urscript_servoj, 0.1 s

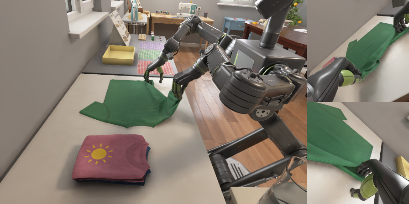R joints 114 48 -119 115 -109 63 -107, 479 -189 23, -14 0 -99, 99 0 -14, 52, tips 15 13 124, 22 80 126, 5 81 126, -13 81 122, -28 83 109. L joints 102 37 -87 135 -114 95 -85, 386 88 94, 1 0 -100, -100 0 -1, 0, tips 15 -43 126, 20 -56 127, 3 -50 126, -12 -47 122, -28 -49 109. Torso joints 303. Base. Camera 558 815 495, -7 -85 -52, -100 4 7
servoj([1.9851, 0.8375, -2.0694, 2.0097, -1.8957, 1.0938, -1.8740]) # right
rq_move(117) # right
set_thumb([0.015, 0.013, 0.124]) # right
set_index([0.022, 0.080, 0.126]) # right
set_middle([0.005, 0.081, 0.126]) # right
set_ring([-0.013, 0.081, 0.122]) # right
set_little([-0.028, 0.083, 0.109]) # right
servoj([1.7740, 0.6518, -1.5164, 2.3523, -1.9860, 1.6628, -1.4756]) # left
rq_move(255) # left
set_thumb([0.015, -0.043, 0.126]) # left
set_index([0.020, -0.056, 0.127]) # left
set_middle([0.003, -0.050, 0.126]) # left
set_ring([-0.012, -0.047, 0.122]) # left
set_little([-0.028, -0.049, 0.109]) # left
set_torso([0.303])
set_base([0.000, 0.000, 0.0000])

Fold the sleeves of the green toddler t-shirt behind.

servoj([1.9837, 0.8365, -2.0698, 2.0078, -1.8939, 1.0925, -1.8756]) # right
rq_move(115) # right
set_thumb([0.015, 0.014, 0.124]) # right
set_index([0.021, 0.080, 0.125]) # right
servoj([1.7858, 0.6666, -1.5010, 2.2750, -1.9660, 1.6343, -1.5617]) # left
set_thumb([0.019, -0.079, 0.108]) # left
set_index([0.020, -0.034, 0.117]) # left
set_middle([0.005, -0.040, 0.120]) # left
set_ring([-0.012, -0.048, 0.122]) # left
set_base([0.000, 0.000, -0.0003])
